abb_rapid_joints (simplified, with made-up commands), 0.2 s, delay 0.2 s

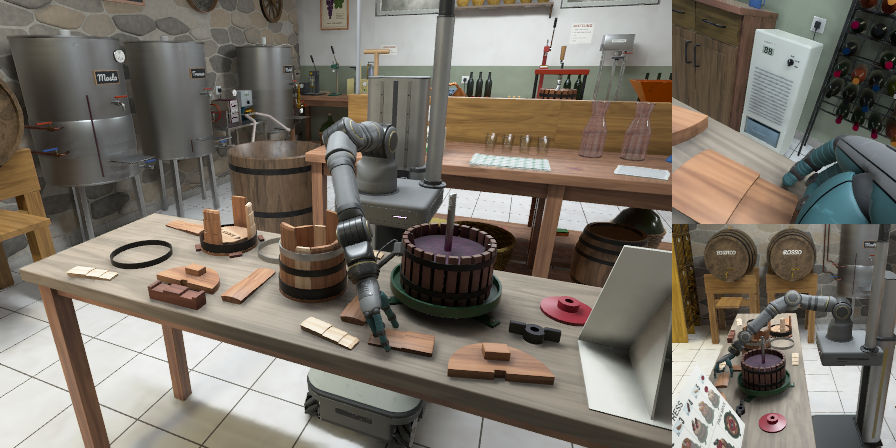R joints 7 74 36 62 -19 12 16, 658 229 17, -5 50 -87, 100 9 0, 44, tips 13 1 105, 12 78 105, 5 36 62. Torso joints 538. Base. Camera 1339 408 514, -86 -37 -36, -39 92 0
MoveAbsJ [6.8,74.0,36.5,61.9,-19.0,11.5,15.6], v10, fine, tool0;
g_MoveTo 43.9;
Set_thumb [13.0,0.6,104.6];
Set_index [12.3,77.9,105.2];
Set_middle [5.4,36.3,62.4];
Set_torso [537.6];
Set_base [0.0,0.0,0.0];

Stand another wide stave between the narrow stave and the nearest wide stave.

MoveAbsJ [6.8,74.5,36.4,61.8,-19.1,10.9,15.5], v10, fine, tool0;
g_MoveTo 38.1;
Set_thumb [13.0,4.6,104.6];
Set_index [13.3,72.9,105.2];
Set_middle [5.4,36.4,62.1];
Set_base [0.1,-0.2,0.0];
